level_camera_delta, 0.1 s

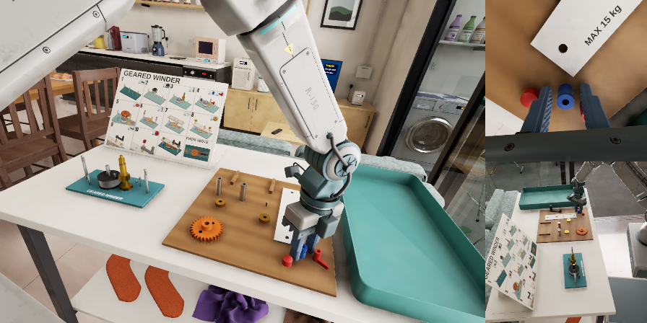R 163 382 356, 0 100 0, 87 0 50, 32. Camera 406, 4 46 89, 100 -10 0

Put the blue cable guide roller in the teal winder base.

R500500500500500500477
